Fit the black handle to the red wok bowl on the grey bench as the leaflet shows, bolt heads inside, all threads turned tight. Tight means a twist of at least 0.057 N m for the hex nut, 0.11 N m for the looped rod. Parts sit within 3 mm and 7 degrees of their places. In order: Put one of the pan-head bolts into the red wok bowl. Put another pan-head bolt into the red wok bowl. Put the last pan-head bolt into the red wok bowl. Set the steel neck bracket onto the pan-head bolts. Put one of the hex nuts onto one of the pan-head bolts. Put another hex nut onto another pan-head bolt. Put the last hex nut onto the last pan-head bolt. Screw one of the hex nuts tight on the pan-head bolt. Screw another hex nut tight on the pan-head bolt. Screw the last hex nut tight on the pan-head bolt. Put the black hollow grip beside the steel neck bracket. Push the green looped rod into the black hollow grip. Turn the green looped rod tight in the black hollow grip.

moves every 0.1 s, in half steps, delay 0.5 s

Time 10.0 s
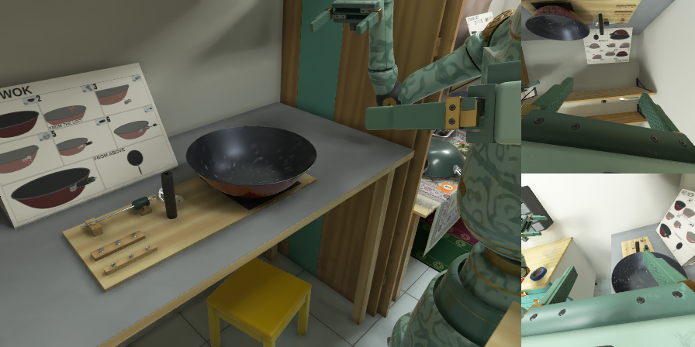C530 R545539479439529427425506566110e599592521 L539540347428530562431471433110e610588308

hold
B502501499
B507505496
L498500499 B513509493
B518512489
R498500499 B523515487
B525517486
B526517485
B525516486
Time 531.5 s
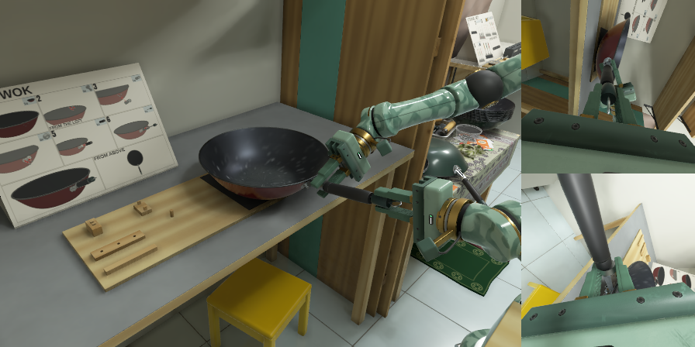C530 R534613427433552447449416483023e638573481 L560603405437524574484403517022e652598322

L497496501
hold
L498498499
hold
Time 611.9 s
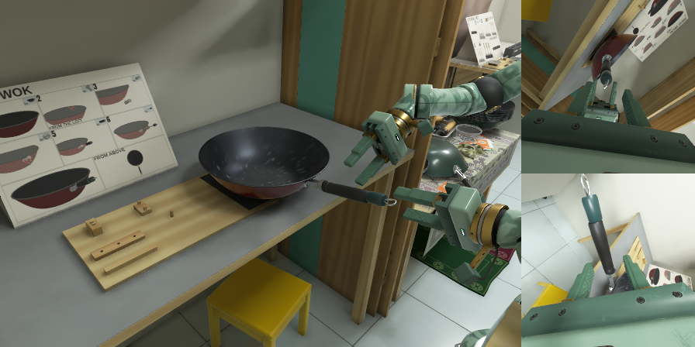C530 R553599425433552447448416483050e649580494 L568598394438524575449415485050e622548294

hold
hold
hold
hold
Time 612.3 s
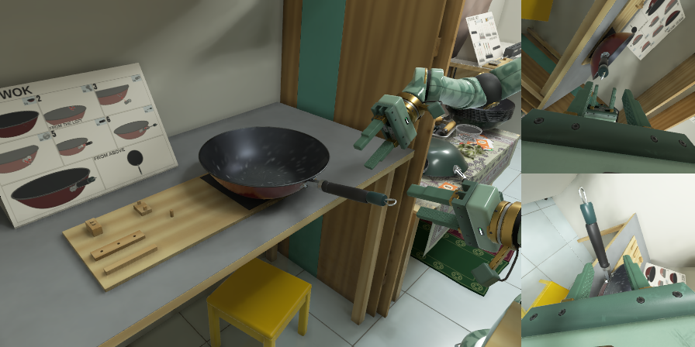C530 R557593428433552447448416483050e650580499 L571595391438524575449415485050e625545290

hold
hold
hold
hold
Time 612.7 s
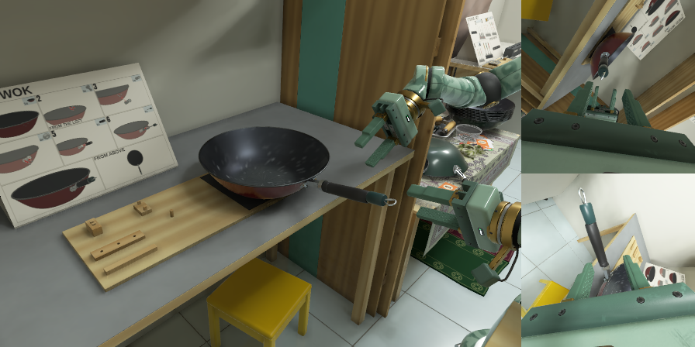C530 R557592428433552447448416483050e650579499 L571595391438524575449415485050e625545290

hold
hold
hold
hold
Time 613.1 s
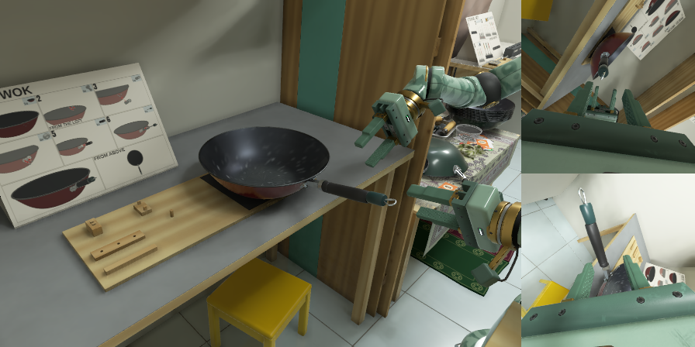C530 R557592428433552447448416483050e650579499 L571595391438524575449415485050e625545290

hold
hold
hold
hold
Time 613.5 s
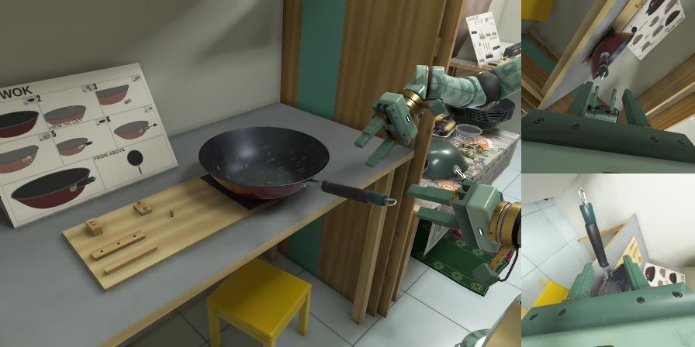C530 R557592428433552447448416483050e650579499 L571595391438524575449415485050e625545290

done
